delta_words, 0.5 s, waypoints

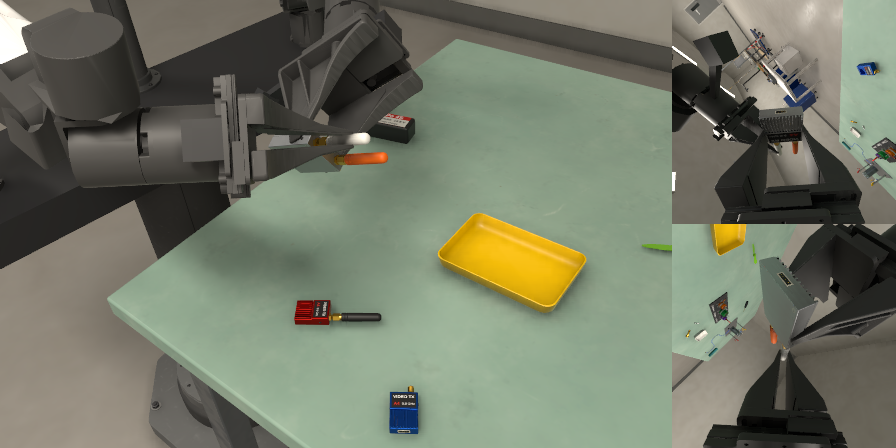R -25 294 439, 99 9 8, 3 -80 60, 8. L -51 329 484, -4 20 -98, 55 82 14, 45. Camera 566, -6 66 75, 100 9 0

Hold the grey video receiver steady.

R up 1 away 3 tipnear 19 cw 11 tipleft 14 close 8 L left 1 down 1 away 1 close 9
